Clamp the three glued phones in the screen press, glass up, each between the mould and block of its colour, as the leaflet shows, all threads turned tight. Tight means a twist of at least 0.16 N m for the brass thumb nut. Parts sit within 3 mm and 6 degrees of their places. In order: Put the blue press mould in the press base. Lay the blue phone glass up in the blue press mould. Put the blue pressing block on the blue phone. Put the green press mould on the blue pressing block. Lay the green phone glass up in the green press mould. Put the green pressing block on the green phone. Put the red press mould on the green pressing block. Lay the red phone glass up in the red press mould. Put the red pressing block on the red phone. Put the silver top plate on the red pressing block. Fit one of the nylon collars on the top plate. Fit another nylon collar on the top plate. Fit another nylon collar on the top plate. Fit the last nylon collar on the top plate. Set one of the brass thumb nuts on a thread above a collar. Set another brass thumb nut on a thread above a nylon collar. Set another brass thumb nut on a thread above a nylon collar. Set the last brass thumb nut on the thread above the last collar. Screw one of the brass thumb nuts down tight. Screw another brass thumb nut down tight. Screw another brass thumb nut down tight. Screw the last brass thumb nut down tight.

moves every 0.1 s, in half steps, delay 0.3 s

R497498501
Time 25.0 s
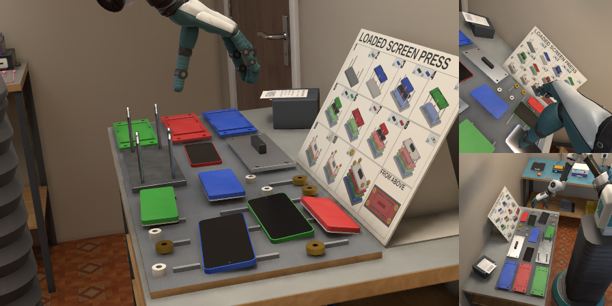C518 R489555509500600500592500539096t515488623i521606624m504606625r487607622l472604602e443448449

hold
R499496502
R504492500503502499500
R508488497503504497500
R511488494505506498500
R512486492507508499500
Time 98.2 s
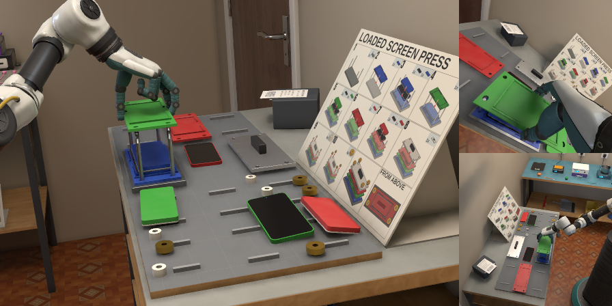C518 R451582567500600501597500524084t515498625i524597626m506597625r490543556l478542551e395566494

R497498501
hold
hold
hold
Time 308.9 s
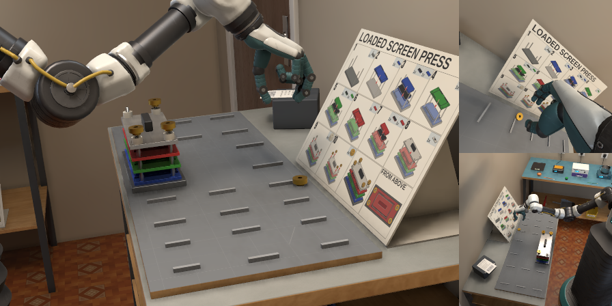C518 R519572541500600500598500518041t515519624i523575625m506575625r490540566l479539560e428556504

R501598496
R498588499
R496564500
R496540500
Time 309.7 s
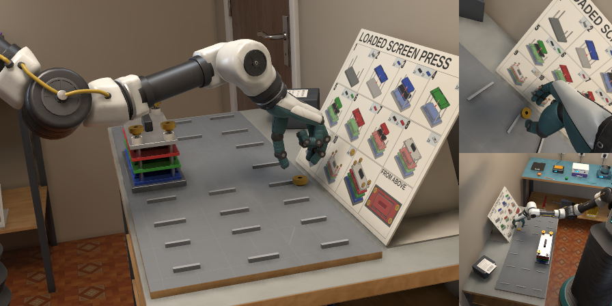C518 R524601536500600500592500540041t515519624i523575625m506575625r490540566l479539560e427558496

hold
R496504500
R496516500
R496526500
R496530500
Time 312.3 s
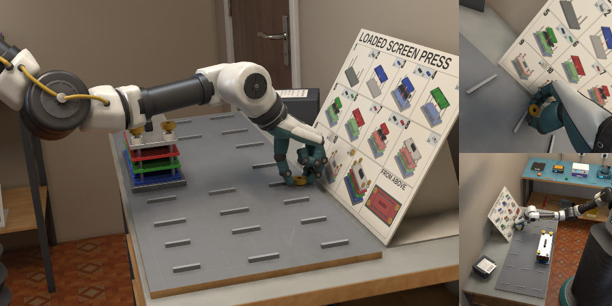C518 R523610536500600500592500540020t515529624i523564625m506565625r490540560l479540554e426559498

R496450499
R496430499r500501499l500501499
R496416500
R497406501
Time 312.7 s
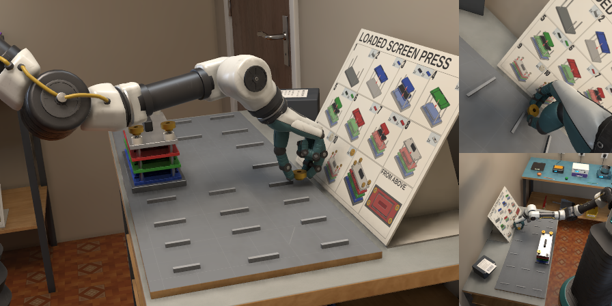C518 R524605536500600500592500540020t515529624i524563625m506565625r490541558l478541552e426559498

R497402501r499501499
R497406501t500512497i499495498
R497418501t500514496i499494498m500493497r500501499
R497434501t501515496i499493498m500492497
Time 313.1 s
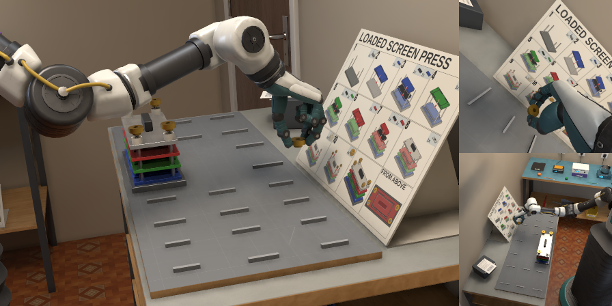C518 R524588536500600501592499540020t515529624i524563625m506565625r490542557l478542551e428556494

R496456499
R496472499
hold
hold
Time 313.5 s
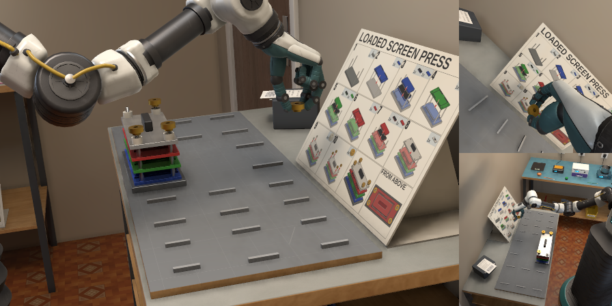C518 R524573536500600500592500540020t515529624i524563625m506565625r490543556l478542551e432552494

hold
B499502500
B494509500
B487520500
B481530499
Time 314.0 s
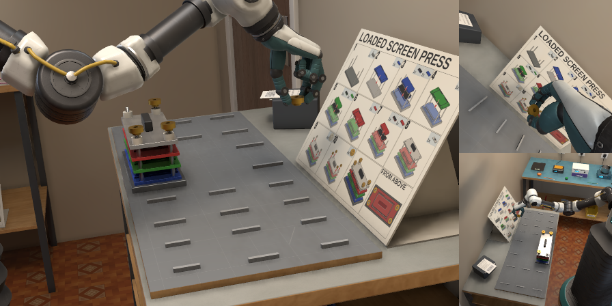C518 R524571536500600500592500540020t515529624i524563625m506565625r490543556l478542551e433551494

B476537499
B472542499
B471545500
B471545499
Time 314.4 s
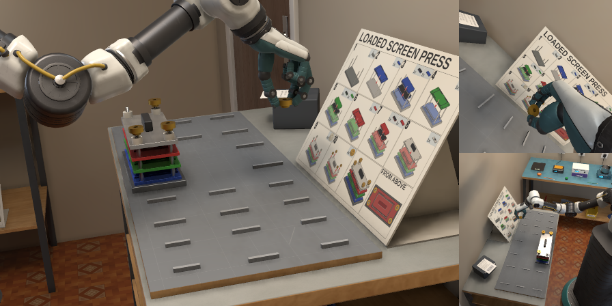C518 R516572538500600501592500540020t515529624i524563625m506565625r490543556l478542551e424551495

B473542499
B476537499
B481529500
B487521500
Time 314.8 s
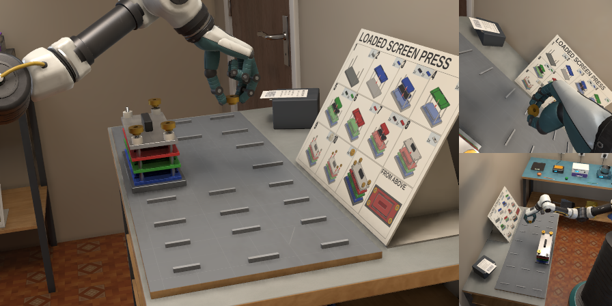C518 R492571543500600500592499540020t515529624i524563625m506565625r490543556l478542551e402551500

B493511500
hold
hold
hold
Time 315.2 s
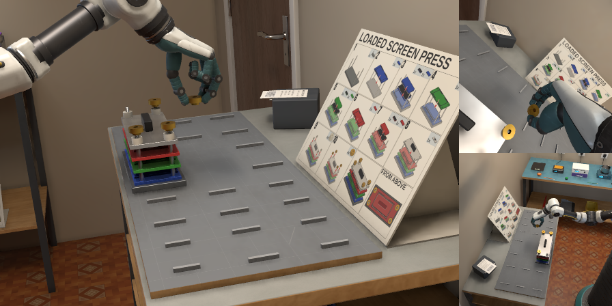C518 R476571546501600501592499540020t515529624i524563625m506565625r490543556l478542551e387551504

hold
hold
hold
hold
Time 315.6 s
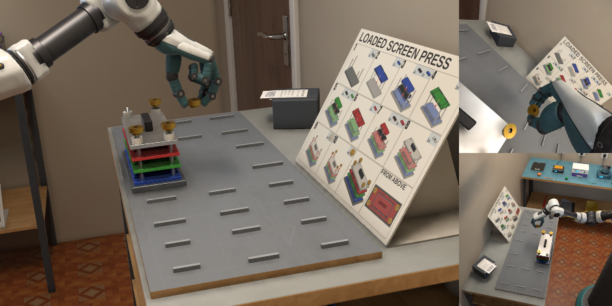C518 R477572545500600501592500540020t515529624i524563625m506565625r490543556l478542551e386551504

hold
hold
hold
R487496510
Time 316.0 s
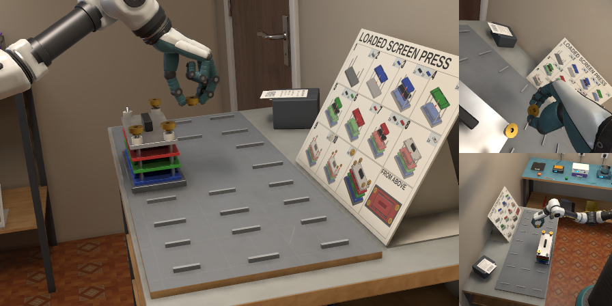C518 R476571546500600500592500540020t515529624i524563625m506565625r490543556l478542551e386551504

R476494523500498500500
R459496544500494500500
R443496561500492500500
R432496574500490500500
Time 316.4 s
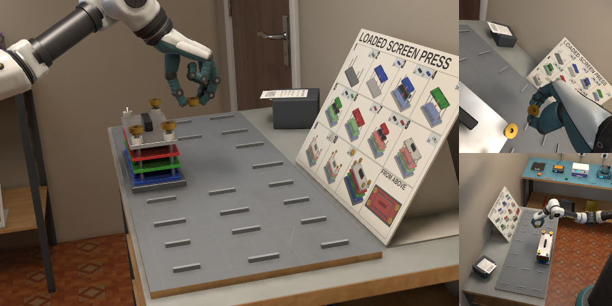C518 R476571547500600501592500540020t515529624i524563625m506565625r490543556l478542551e386551504

R427496580500490500500
R424496582500490500500
R426496582500490500500
R426496582499490502500
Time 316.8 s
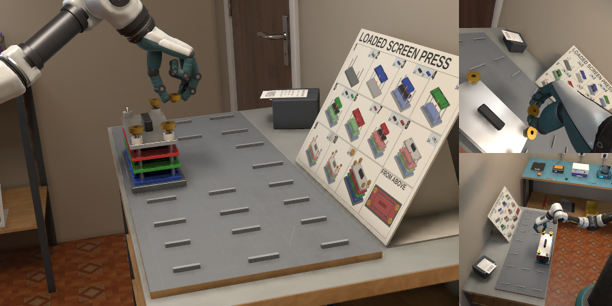C518 R465571558500600501590500544020t515529624i524563625m506565625r490543556l478542551e381557511

R427496580499490502500
R431498576500490500500
R439502566500492500500
R460512540
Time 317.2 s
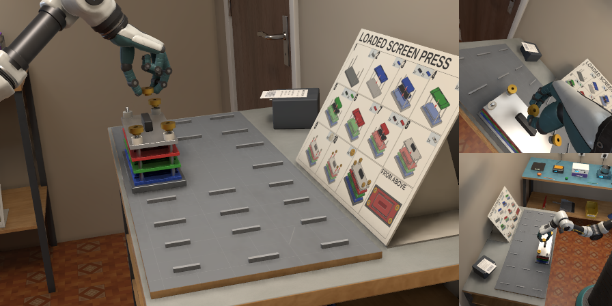C518 R450571576500600500586500551020t515529624i524563625m506565625r490543556l478542551e371563526

R483520515500498500500
R497516501
hold
hold
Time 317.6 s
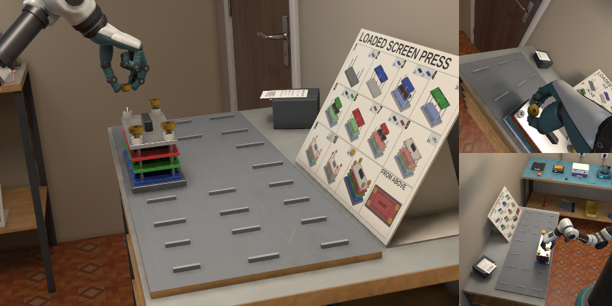C518 R438573589500600500583500555020t515529624i524563625m506565625r490543556l478542551e361565538

R495494502t502515496i498493498
hold
hold
Rt501510497i499495498m500495498
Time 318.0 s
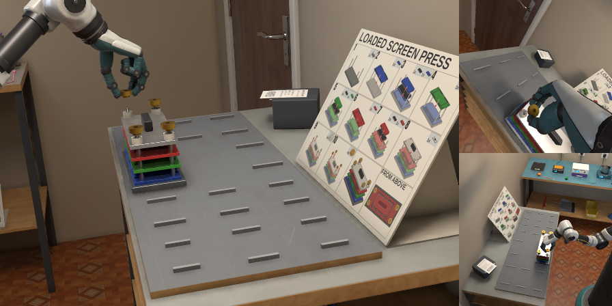C518 R438575589500600500583500556020t515529624i524563625m506565625r490543556l478542551e360565538

hold
hold
hold
R496508500
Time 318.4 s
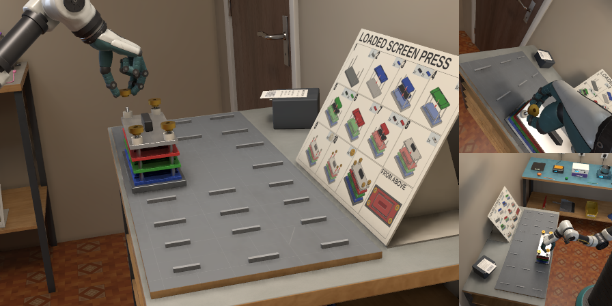C518 R437575590500600500583500556020t516529624i523563625m506565625r490543556l478542551e360565538

R496518500
R496524500
R498524499
R498520499
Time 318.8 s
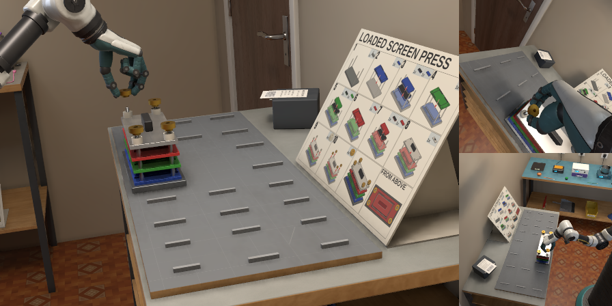C518 R438576590500600500583500556020t516529624i523563625m506565625r490543556l478542551e360566538

R498512499500504500500
R496504500500526500500
R496498500498550499500t499510498
R496498500498562499500t499511497i499494498m500494498
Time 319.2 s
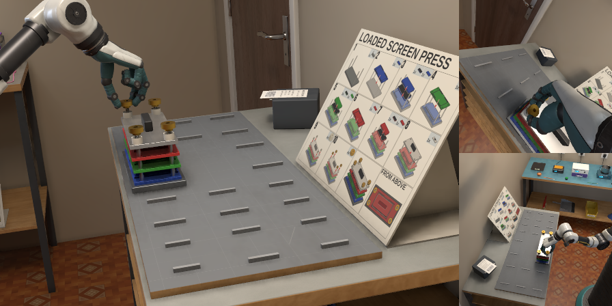C518 R438581590500600500583500556020t516529624i523563625m506565625r490543556l478542551e358567536

R497498501500562500500t500513496i499493498m500493498
R498498499500564500500t501515496i499492498m500492498
R498498499500560500500m499492497
R498498499498538499500
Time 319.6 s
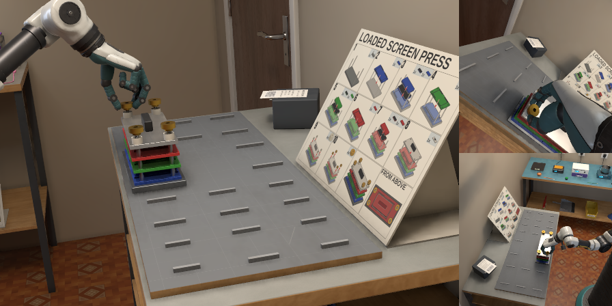C518 R438582590500600500596500529020t515530624i523564625m507565625r490543556l478542551e354567542

R496498499t501509498i499495499m500494498
Rt502511497
Rt502513496i499494498m500493498
Rt501515495i499492497m499492497
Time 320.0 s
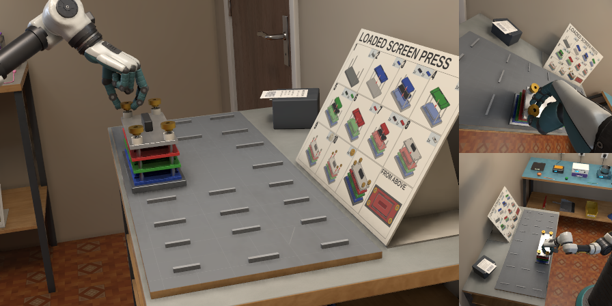C518 R438582590500600500599500490020t514530624i524563625m506565625r490543556l478542551e352564549

hold
hold
Rt501511497i499494499m500494498
Rt500504499i499498499m500498499
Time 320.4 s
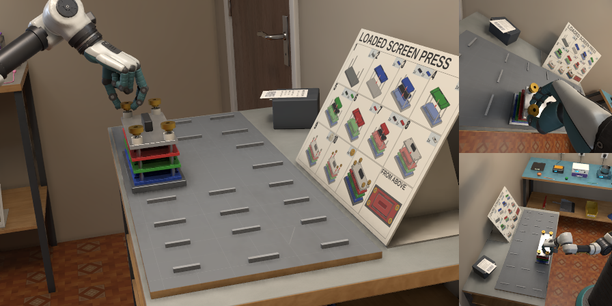C518 R438582590500600500599500489019t515530624i524563625m506565625r490543556l478542551e352563549

Rt500499500i500501500m500501500
Rt500497500i500503500m500503500
Rt500495500i500505500m500505500
Rt500482500i500518500m500517500r500500503l501498502
Rt500478501i500524500m500521500r500499504l500499502
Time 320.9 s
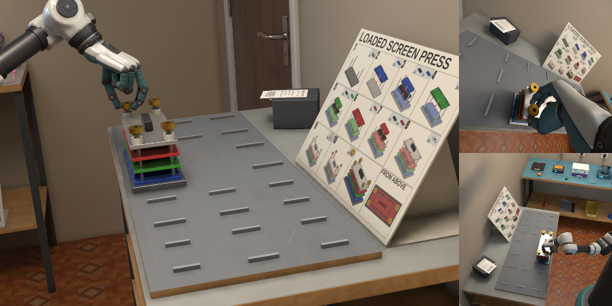C518 R438582590500600500599500489022t516528624i524565625m506566625r490543556l478542551e352563549

Ri500517500r500498507l500498505
Rr500499504l500500504
Ri500504500r500500503l500500502
Rr500500502l500500502
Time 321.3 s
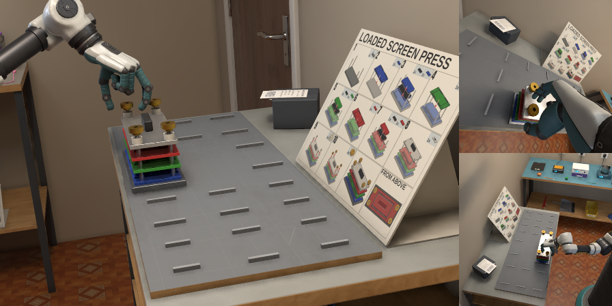C518 R438582589500600500599500489062t515509625i524586625m506586626r490542559l478541553e352564549

Ri500504500
R499494502r500500502
R499484502i500505500r500500502l501500501
R499474502500498500500
R499464504500490500500i501505499r500499501l500500501
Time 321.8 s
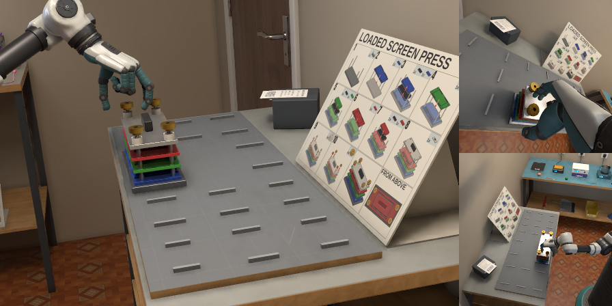C518 R437582590500600500599500489069t515504625i523587626m506589625r490541564l478540558e352564549

R499460508501478498500l500499501
R501472513501460498500
R503488519500444500500i500498500
R504496523500436500500
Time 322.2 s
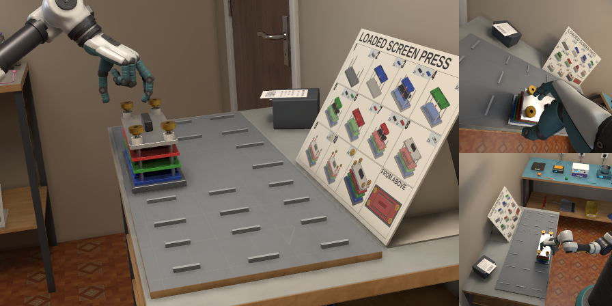C518 R438577590500600500600500494071t515504625i524591625m506589625r490540566l478540559e353562550

R504496523500436500500i500497501
R504496523502436501500
R504496523502436501500i500499500
R504496523501436498500
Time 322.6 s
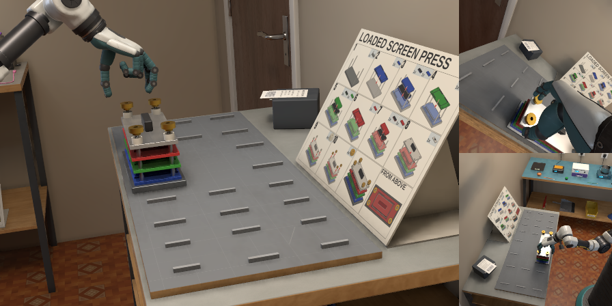C518 R439575594500600500594500534071t515504625i524590625m506589625r490540566l479539559e356563547

R502496522501436498500
R502496522500434500500
R504496521500436500500
R504496521502436501500
